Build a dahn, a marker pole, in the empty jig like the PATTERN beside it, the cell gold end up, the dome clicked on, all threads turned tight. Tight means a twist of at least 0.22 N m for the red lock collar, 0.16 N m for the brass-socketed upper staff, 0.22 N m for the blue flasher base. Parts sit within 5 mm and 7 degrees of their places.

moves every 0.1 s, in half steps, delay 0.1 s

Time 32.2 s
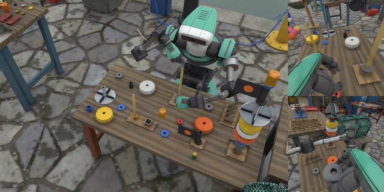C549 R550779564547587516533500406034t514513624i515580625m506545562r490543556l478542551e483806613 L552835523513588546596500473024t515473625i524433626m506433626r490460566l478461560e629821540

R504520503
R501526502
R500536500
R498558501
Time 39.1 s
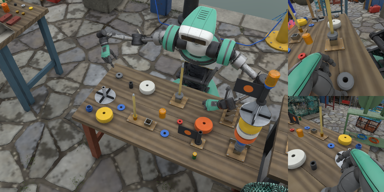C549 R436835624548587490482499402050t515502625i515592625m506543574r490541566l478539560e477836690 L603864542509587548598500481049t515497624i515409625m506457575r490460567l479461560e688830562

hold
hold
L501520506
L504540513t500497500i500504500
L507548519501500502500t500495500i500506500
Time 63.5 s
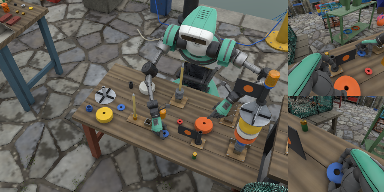C549 R524881495545589492482500402033t517514609i516580609m506544574r490540566l478539560e501842607 L595835503458587525551500586045t515495625i515412625m506456574r490460566l479461559e692816563

Rt498503502i500495501m500500498r500500498l501500498
Rt498504502i500493500m500500497r500500497
Rt498505501m500500497l501501497
Rt499505500i501493498m500500497r500500497l501500497
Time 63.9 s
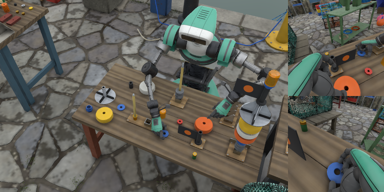C549 R524880495545589491481500402032t517515609i516580609m506544573r490540565l479539558e500842608 L595835503458587525552500586045t515495625i515412625m506456574r490460566l479461559e692816563

R497508504i501493498m500500497r500500497
R497486504m500500497r500500497l500500498
R499458507500498500500t498505500m500500497r500500497l500500498e480484505
R505426524498494501500
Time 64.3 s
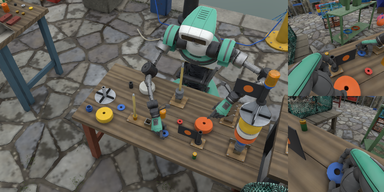C549 R524880496545589492481501402032t517515609i516579608m506544569r490540561l479539555e500842608 L595835503458587525551500586045t515495625i515412625m506456574r490460566l479461559e692817563

R510410544500490500500t500506499m500500497r500501497l500501498
R512404556500486500500
R513402563500484500500m500500497l500501498
R515402566502484499500r500501498
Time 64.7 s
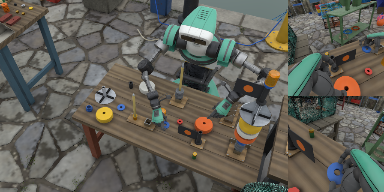C549 R526862504545589494487500401032t516514609i516579608m506544566r490541558l479540553e492838612 L595835503458587525552500586045t515495625i515412625m506456574r490460566l479461559e692816563

R515402566502484499500e466472521
R515402566502484499500m500501498r499501499l500501499e469468518
R514400565500482500500e476468514
R515400566500482500500e480468510
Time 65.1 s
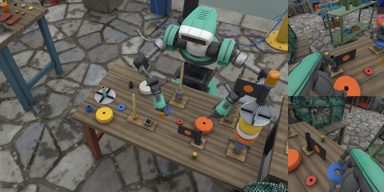C549 R529842518545589499498500400032t516514609i516579608m506544564r490541556l478541552e485833617 L595835503458587525552500586045t515495625i515412625m506456574r490460566l479461559e692817563

R516402565502484499500r500502499e483466506
R515402566502484499500e486464503
R515400566502482499500e489462501
R515400566502482499500e493458499
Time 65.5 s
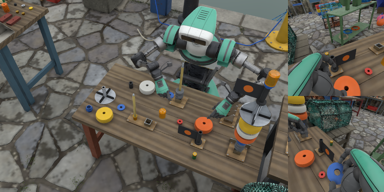C549 R533818534545589505512500401032t516514609i516579608m506545562r490543556l478542551e480824619 L595835503458587525552500586045t515495625i515412625m506456574r490460566l479461559e692817563

R516402565502484499500
R516402565502484499500
R516404565500484500500
R515408562500484500500t501507498
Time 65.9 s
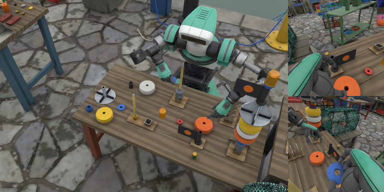C549 R536798548544589510523500403032t516514609i516579608m506545562r490543556l478542551e480814618 L595835503458587525552500586045t515495625i515412625m506456574r490460566l479461559e692816563

R512416556502486499500
R509436542502488499500
R507456528
R503478514499496498500
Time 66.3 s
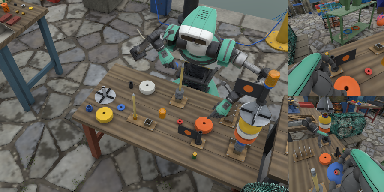C549 R539782559543589515532500405032t517515609i516579608m506545562r490543556l478542551e481807616 L595835503458587525552500586045t515495625i515412625m506456574r490460566l479461559e692816563

hold
hold
hold
R521502507503500501500
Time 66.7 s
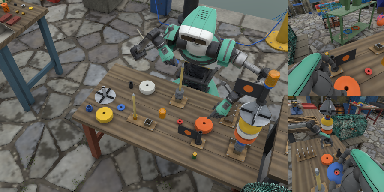C549 R539780560543589515533500406032t517515609i516579608m506545562r490543556l478542551e481806616 L595835503458587525552500586045t515495625i515412625m506456574r490460566l479461559e692816563

R541506516505500502500
R550508520504500503500
R550510520504500503500
R544512516t501506499i500495499
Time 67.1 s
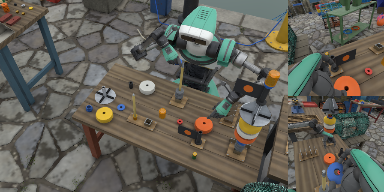C549 R546782563542589517533502406032t517515609i516579608m506545562r490543556l478542551e482806614 L595835503458587525552500586045t515495625i515412625m506456574r490460566l479461559e692816563

R536514514503500501500
R522516509
R511520504
R503524501
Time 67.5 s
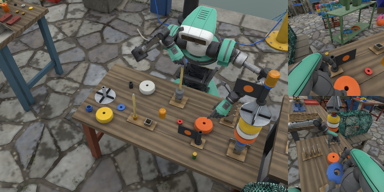C549 R553785566541589518533504406032t518515609i516579608m506545562r490543556l478542551e483807613 L595835503458587525552500586045t515495625i515412625m506456574r490460566l479461559e692816563

R498528501
R498544501e486526518
R500564500
R500582500
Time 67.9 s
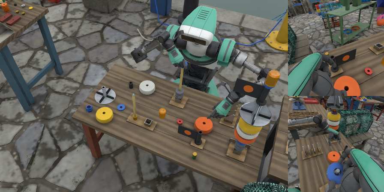C549 R553792566541589518533504406032t518515609i516579608m506545562r490543556l478542551e481812615 L595835503458587525552500586045t515495625i515412625m506456574r490460566l479461559e692816563

R498592501
R498598501
R501598502
R501598502
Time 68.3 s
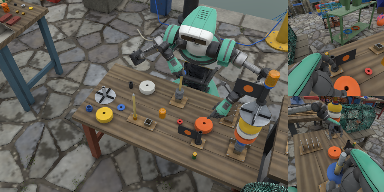C549 R553812566541589519533505406032t518515609i516579608m506545562r490543556l478542551e478824622 L595835503458587525552500586045t515495625i515412625m506456574r490460566l479461559e692816563

R500598500
R498598501
R498594501
R501580502e496528538
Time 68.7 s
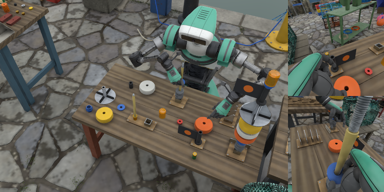C549 R553836566541589519533505406032t518515609i516579608m506545562r490543556l478542551e477838634 L595835503458587525552500586045t515495625i515412625m506456574r490460566l479461559e692816563

R501562502
R501544502
R500530500t499505499i500496500
R500514500t500501500i500498500
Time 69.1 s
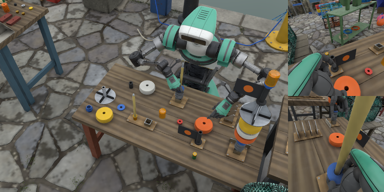C549 R553848566541589519533505406032t518515609i516579608m506545562r490543556l478542551e476841638 L595835503458587525552500586045t515495625i515412625m506456574r490460566l479461559e692816563

Rt500499501i500500501
R498494501t500499502i500501502
R500492500t500498503i500502504
Rt500498504i500502505
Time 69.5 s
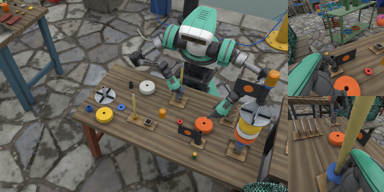C549 R553849566541589519533504406035t517513610i515581610m506545562r490543556l478542551e476842639 L595835503458587525552500586045t515495625i515412625m506456574r490460566l479461559e692816563

R501498502t500498504i499503505
Rt499498503m500499505r500498504l500500503
Rm500499506l500499503
R497496499t498498503i500502503m500500506r500498507l501498506
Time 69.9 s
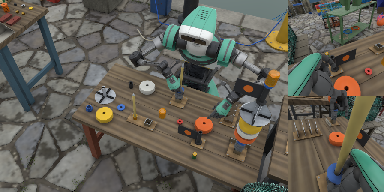C549 R553848566541589519533505406039t517511615i515584615m506544565r490542558l478541552e476841639 L595835503458587525552500586045t515495625i515412625m506456574r490460566l479461559e692816563

R479488493t499495507i501504507m500500506
R458478487t499498504i500500501m500500506l500500503
R435476490t499502497i500497497r500500502l500500502
R418478496r500500502l500500502
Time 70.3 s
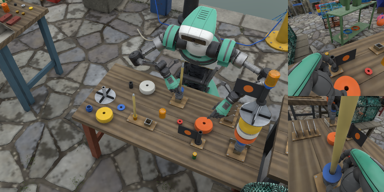C549 R547845564541589519533504406043t515507620i515586619m506544573r490541563l478540557e475839641 L595835503458587525552500586045t515495625i515412625m506456574r490460566l479461559e692816563

R401490513r500500502l501499502
R392500524499500498500
R385504529r500499501
R385504529499500498500
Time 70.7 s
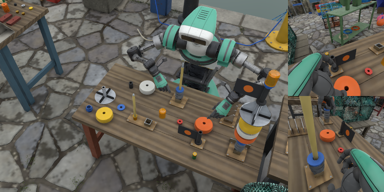C549 R528844566542589518533504406038t515510615i515583616m506544574r490541565l479539559e471837651 L595835503458587525552500586045t515495625i515412625m506456574r490460566l479461559e692816563

R386502531e487470564
R387502533e491468555
R388504535499500498500e494472547
R389508537e498476541
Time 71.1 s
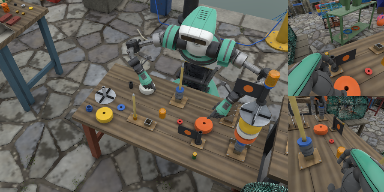C549 R501844574543589517533503406038t515510615i515583616m506544574r490540566l479539560e468829668 L595835503458587525551500586045t515495625i515412625m506456574r490460566l479461559e692816563

R391512542e499476538
R395514549499500498500
R398522556
R403528561
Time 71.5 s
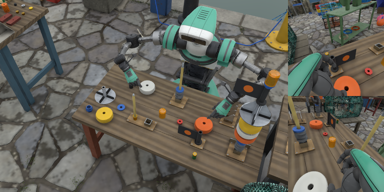C549 R477847584545588516532501405038t515510615i515583616m506544574r490540566l479539560e468824677 L595835503458587525552500586045t515495625i515412625m506456574r490460566l479461559e692816563

R414532562502498499500
R428532557
R445528547500500500500
R463518534
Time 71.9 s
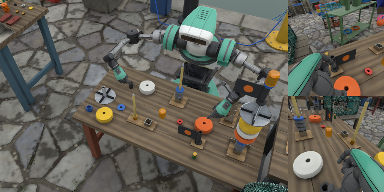C549 R460854596546587517533501406038t515510615i515583616m506544574r490540566l479539560e469820682 L595835503458587525552500586045t515495625i515412625m506456574r490460566l479461559e692816563

R482508518500500500500
hold
hold
R502500499
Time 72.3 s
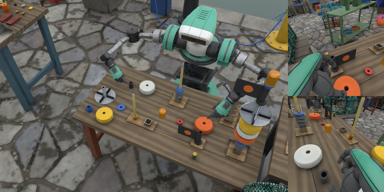C549 R456855599546587516533500406038t515510615i515583616m506544574r490540566l479539560e469819682 L595835503458587525551500586045t515495625i515412625m506456574r490460566l479461559e692816563

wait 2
Rt500499501i500501501
Rt501495505i500506506
Rt503488508i500514508
Rt501482507i500515507
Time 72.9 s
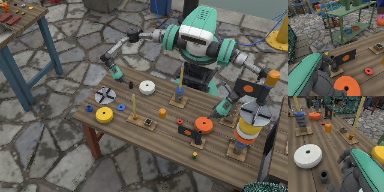C549 R456856599546587516533501406041t515509616i515586618m506544574r490540566l479539560e469819682 L595835503458587525552500586045t515495625i515412625m506456574r490460566l479461559e692816563

Rt500483504i501512503
Ri501508500
Rt499496499
Rt499499500
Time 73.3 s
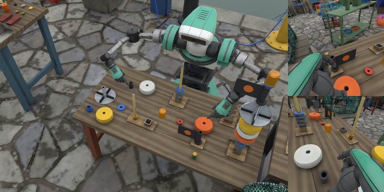C549 R456856599546587516533501406071t516489623i515604624m506544574r490540566l479539560e469819682 L595835503458587525552500586045t515495625i515412625m506456574r490460566l479461559e692816563

hold
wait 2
R503504501t500511502i500495502
R504506503t500516502i499490502
R505508502t500515501i500488501
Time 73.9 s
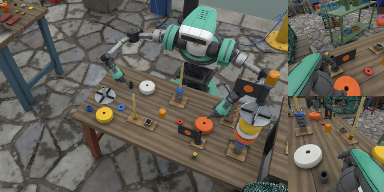C549 R457856599546587516533501406065t515493624i515603625m506544574r490540566l479539560e469818683 L595835503458587525552500586045t515495625i515412625m506456574r490460566l479461559e692816563

R505508502t500510500i500487500
R505508502t500509499i500490499
R505508502t500505500i500488500
R505510502t500506500i500494500
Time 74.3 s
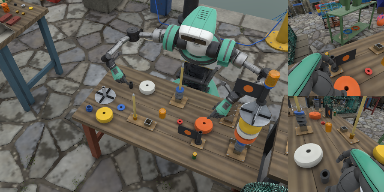C549 R458858600546587516533501406042t515508624i515587625m506544574r490540566l479539560e469817684 L595835503458587525552500586045t515495625i515412625m506456574r490460566l479461559e692816563

R505508502t500505500i500494500
R505508502t500503500i500497500
R505508502t500498500i500499500
R507510501t500503500i500495500
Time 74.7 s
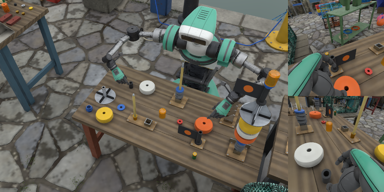C549 R459860600546587517533501406034t515513624i515580625m506544574r490540566l479539560e469816684 L595835503458587525552500586045t515495625i515412625m506456574r490460566l479461559e692816563

R508514503t500501500i500498500
R514526506t500504500i500495500
R519536506t500504500i500495500
R521538506t500505500
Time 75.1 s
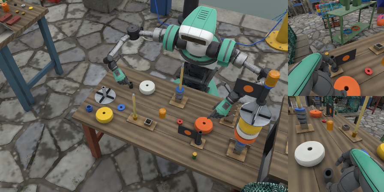C549 R461865601546587517533501406031t515514625i515576625m506544574r490540566l479539560e470813686 L595835503458587525552500586045t515495625i515412625m506456574r490460566l479461559e692816563

R516530506t500504500i500495500
R509516505t500504500i500496500
Rt500505500i500496500
Rt500505500i500495500
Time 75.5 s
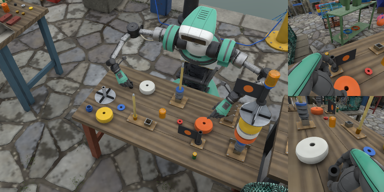C549 R464870602546587517533501406024t515519625i515571625m506544574r490540566l479539560e470810686 L595835503458587525552500586045t515495625i515412625m506456574r490460566l479461559e692816563

Rt500505500
Rt500505500i500495500
Rt500501500i500499500
Rt501507498i501493498m500500499r500500499l500500499
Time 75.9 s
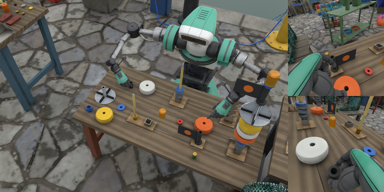C549 R464870602546587516533501406017t515524625i515567626m506544574r490540566l479539560e470810686 L595835503458587525552500586045t515495625i515412625m506456574r490460566l479461559e692816563

Rt501514496i502486496m500500497r500500497l500500497
Rt501517495i502483495l501500497
Rm500500497r500500497
Rt502516496i502483495m500500497r500500497l501501497
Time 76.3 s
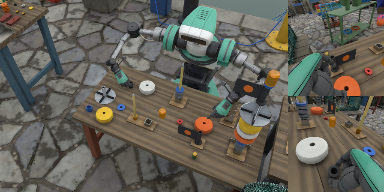C549 R464870602546587516533501406014t515526624i516566625m506544571r490540563l479539557e470810686 L595835503458587525552500586045t515495625i515412625m506456574r490460566l479461559e692816563

Rm500500497
Rm500500497r500500497
Rm500500497r500500497l500500498
hold
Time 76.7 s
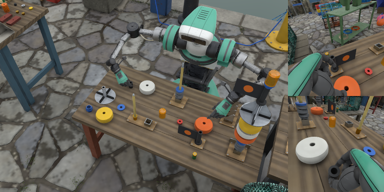C549 R464870602546587516533501406014t515526624i515566625m507544568r490540560l479540554e470810686 L595835503458587525552500586045t515495625i515412625m506456574r490460566l479461559e692816563

Rm500500497r500501498l500500498
hold
hold
R502476499m500501498r499501499l500501499
R506450495
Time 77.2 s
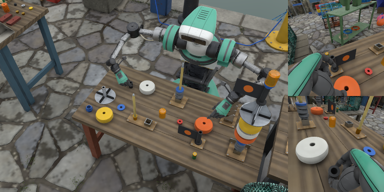C549 R464870602546587517533501406014t515526624i515566625m507544564r490541558l479540552e470809687 L595835503458587525552500586045t515495625i515412625m506456574r490460566l479461559e692817563

R523430480
R541424462r500501499l500501499
R553420449e496550487
R560418446499500498500
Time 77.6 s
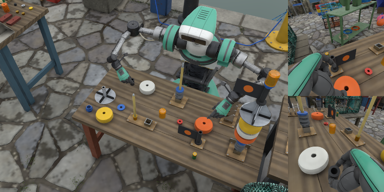C549 R469857597545588517533501406015t515526624i515566625m507545563r490541557l478541551e470808687 L595835503458587525551500586045t515495625i515412625m506456574r490460566l479461559e692816563

R564416444
R565414446
R567414450
R566414452
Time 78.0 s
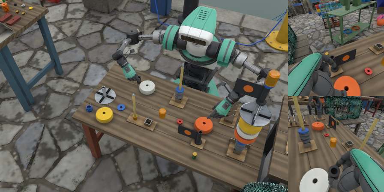C549 R484837584546587516533500406015t515526624i515566625m507545563r490542556l478542551e468825673 L595835503458587525552500586045t515495625i515412625m506456574r490460566l479461559e692817563

R566412457
R567412459
R568410462
R571410468
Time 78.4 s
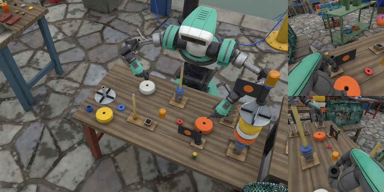C549 R496821576546587516533500406015t515526624i515566625m507545563r490542556l478542551e467826659 L595835503458587525552500586045t515495625i515412625m506456574r490460566l479461559e692817563

R571410472
R573410476
R574410479500498500500e517452425
R575412481e521444430
